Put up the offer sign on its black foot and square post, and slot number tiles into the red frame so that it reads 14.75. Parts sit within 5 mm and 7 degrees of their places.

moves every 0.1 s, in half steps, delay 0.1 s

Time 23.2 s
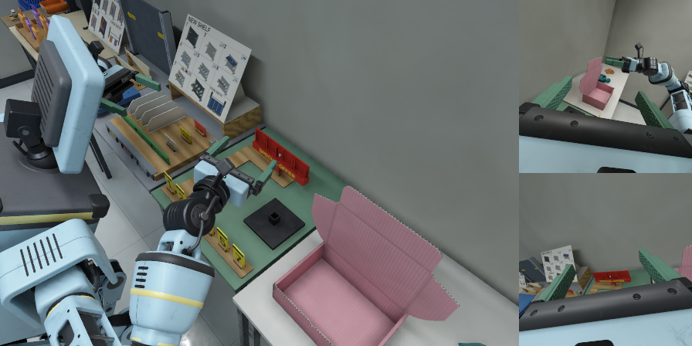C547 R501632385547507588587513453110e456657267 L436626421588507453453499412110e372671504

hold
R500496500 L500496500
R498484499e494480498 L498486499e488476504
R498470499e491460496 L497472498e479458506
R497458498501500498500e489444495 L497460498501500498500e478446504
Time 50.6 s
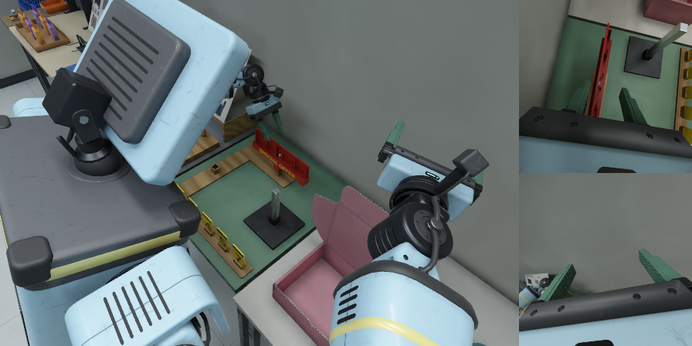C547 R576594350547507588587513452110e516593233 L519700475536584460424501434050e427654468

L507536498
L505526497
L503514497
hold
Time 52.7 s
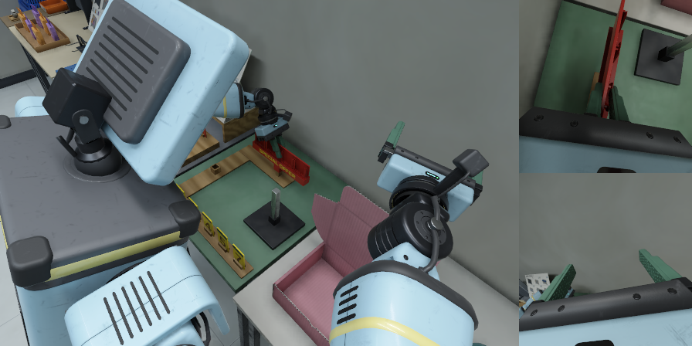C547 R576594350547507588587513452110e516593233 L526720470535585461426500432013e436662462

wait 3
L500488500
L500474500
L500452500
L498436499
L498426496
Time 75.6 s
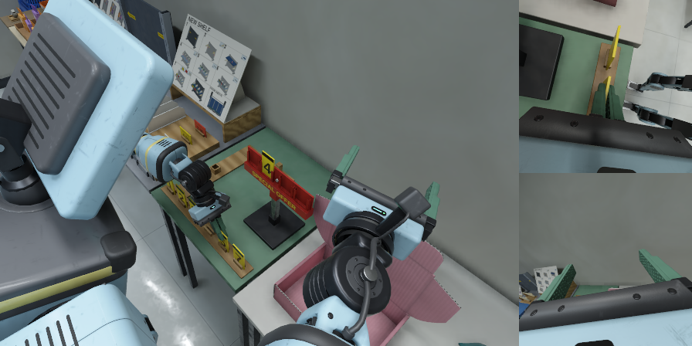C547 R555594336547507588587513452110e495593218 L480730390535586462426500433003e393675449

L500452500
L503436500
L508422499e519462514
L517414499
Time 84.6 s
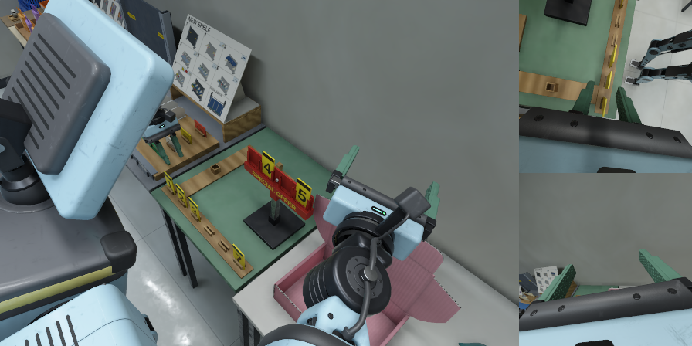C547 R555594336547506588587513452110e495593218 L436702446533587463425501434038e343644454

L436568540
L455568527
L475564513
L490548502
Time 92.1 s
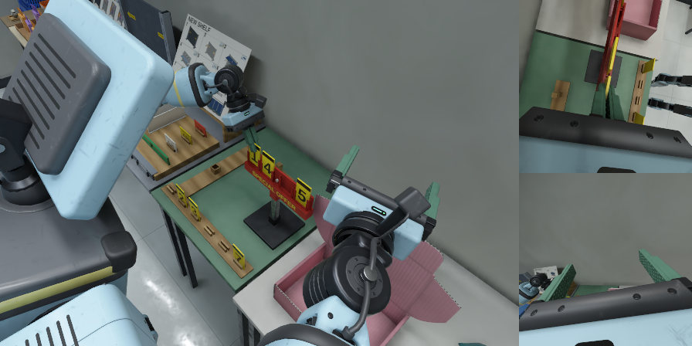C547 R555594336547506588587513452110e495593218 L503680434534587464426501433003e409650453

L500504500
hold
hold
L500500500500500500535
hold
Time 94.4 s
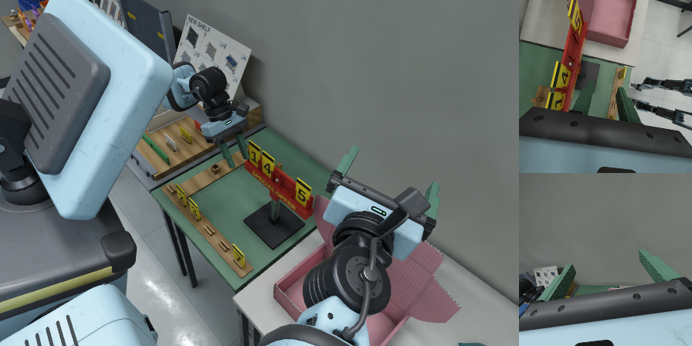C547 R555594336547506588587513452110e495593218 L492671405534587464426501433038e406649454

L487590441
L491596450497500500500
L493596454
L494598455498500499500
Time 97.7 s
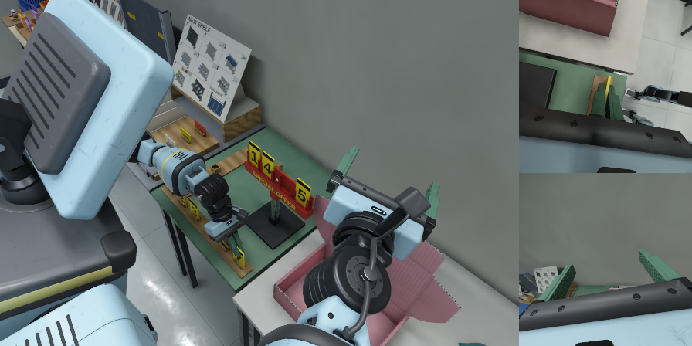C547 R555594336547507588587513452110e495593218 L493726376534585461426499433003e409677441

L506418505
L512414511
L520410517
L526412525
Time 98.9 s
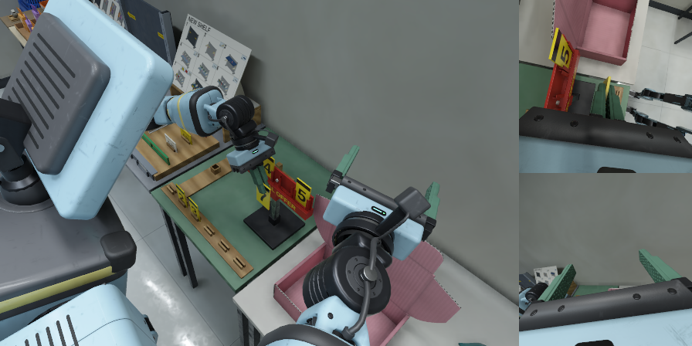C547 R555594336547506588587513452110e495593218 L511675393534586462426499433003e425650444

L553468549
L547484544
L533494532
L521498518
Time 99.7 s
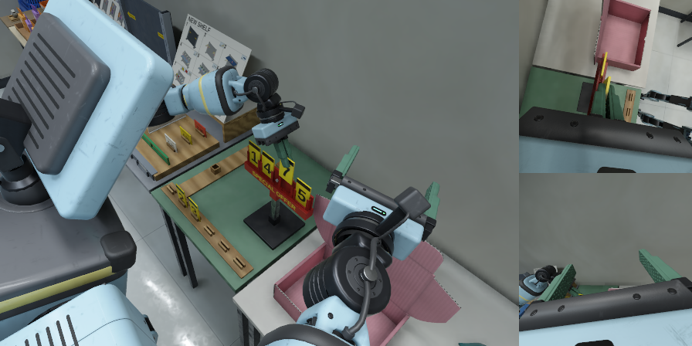C547 R555594336547506588587513452110e495593218 L525667406534586462426500433003e433642438

L503504503498500499500
L505506504
L505508507
L503508505501500498500
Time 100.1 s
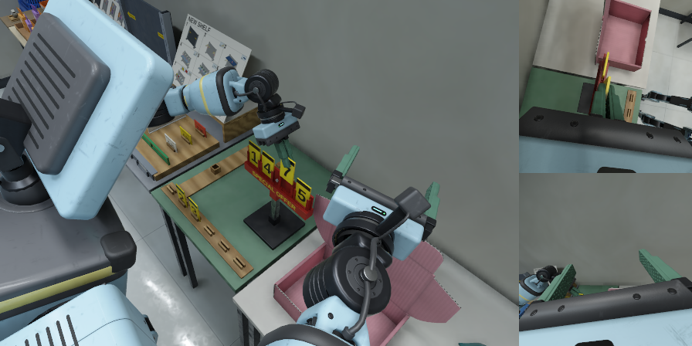C547 R555594336547507588587513452110e495593218 L526667407535585461426500433003e433643438

L505510504
L503510503
L502510501498500499500
L500510503
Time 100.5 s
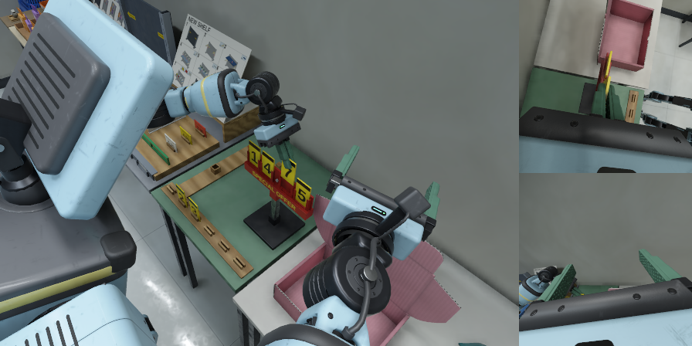C547 R555594336547506588587513452110e495593218 L527670408535585462426501433003e434644438

L500510503
L502510501
L501510498
L501510498
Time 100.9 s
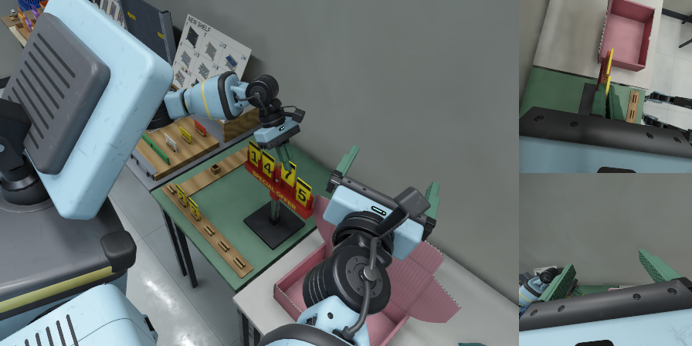C547 R555594336547506588587513452110e495593218 L527672408536585461426501433003e433645438

L500510500
L500512500
L500512500
L500510500
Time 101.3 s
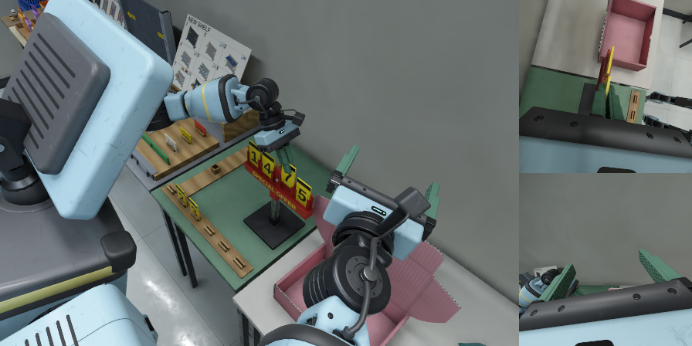C547 R555594336547506588587513452110e495593218 L527674408536585461426501433003e433646438

L500510500
L500510500
L500510500
L500510500
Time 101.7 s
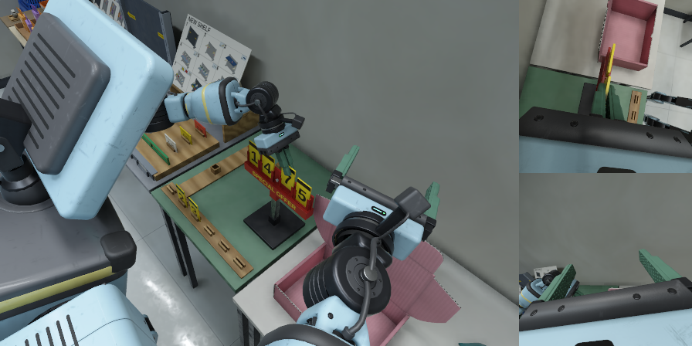C547 R555594336547506588587513452110e495593218 L527677408536585461426501433003e433648438

L500512500
L500512500
L500510500
L500510500
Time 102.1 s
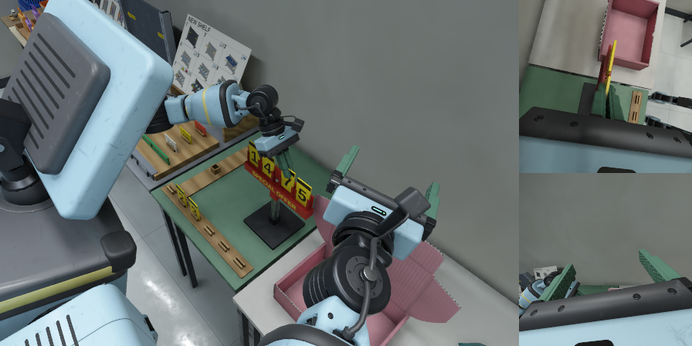C547 R555594336547507588587513452110e495593218 L527679408536585461426501433003e432649438

L500508500
L500506500
hold
L500502500
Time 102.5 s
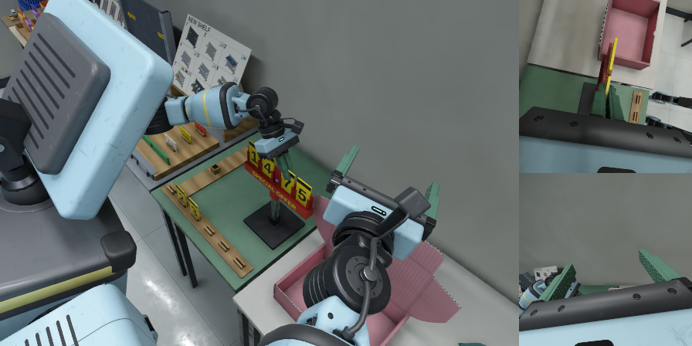C547 R555594336547506588587513452110e495593218 L527680408536585461426501433003e432650438

hold
hold
L500502500500500500535
hold
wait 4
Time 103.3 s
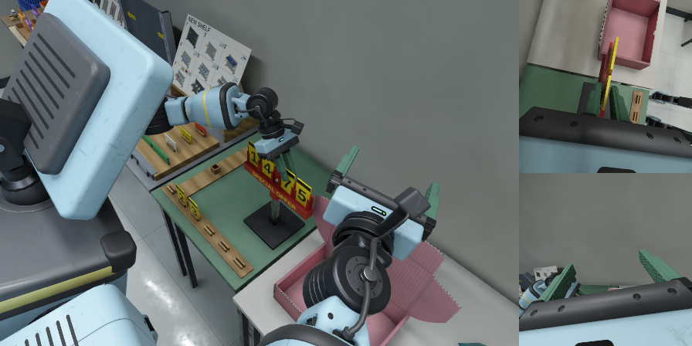C547 R555594336547507588587513452110e495593218 L527681408536585461426501433023e432650438

L500498500
hold
hold
hold
L499490502
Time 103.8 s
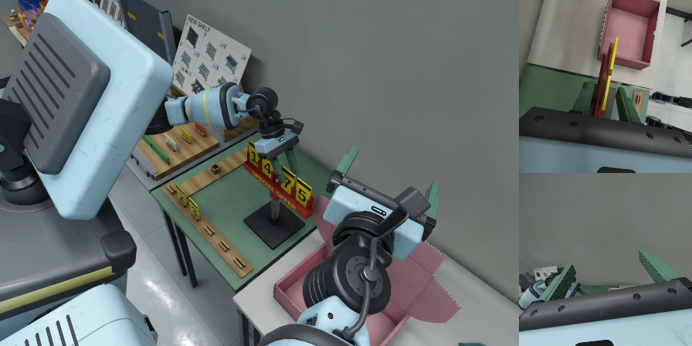C547 R555594336547506588587513452110e495593218 L527681408536585461426501433038e432650438

L499476502
L496454505
L489436506
L473426516
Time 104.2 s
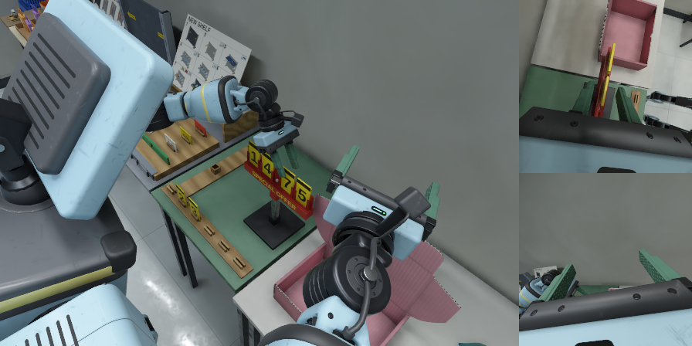C547 R555594336547506588587513452110e495593218 L526673409536585461426501433038e432647439

L455428527
L441438534
L434448536
L440458533
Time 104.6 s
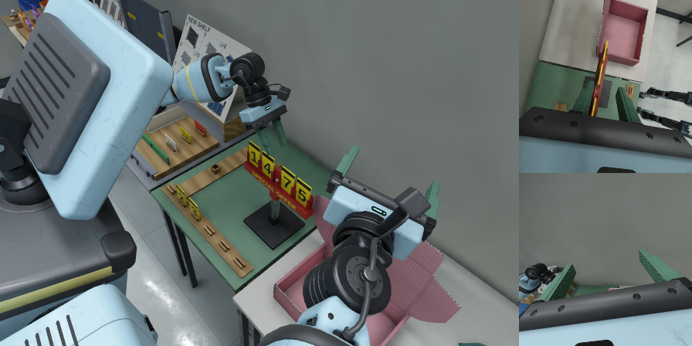C547 R555594336547506588587513452110e495593218 L514657416536585462426501433038e423640447

L452468525
L467478516
L481488510
L493494505
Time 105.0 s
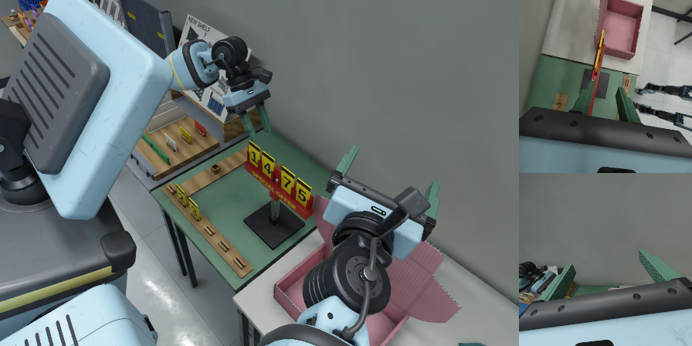C547 R555594336547506588587513452110e495593218 L507652420536585461426501433038e418639450

L499498502
L500500500
hold
hold
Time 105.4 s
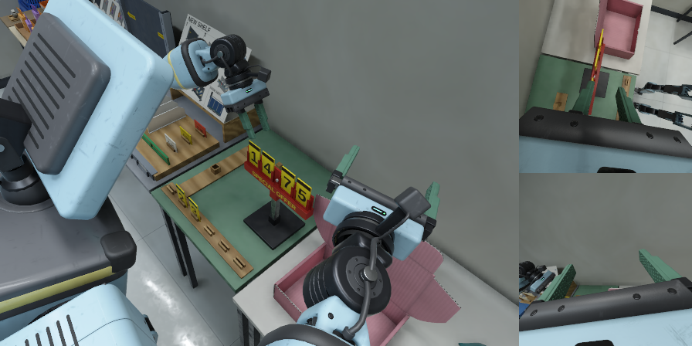C547 R555594336547506588587513452110e495593218 L506652420536585461426501433038e417638450

hold
hold
hold
hold
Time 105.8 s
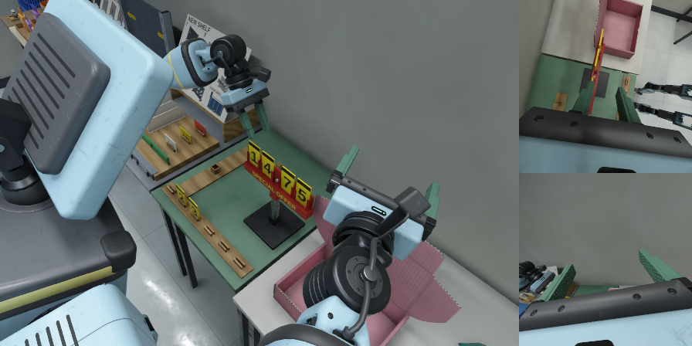C547 R555594336547506588587513452110e495593218 L506652420536585461426501433038e417638450

done
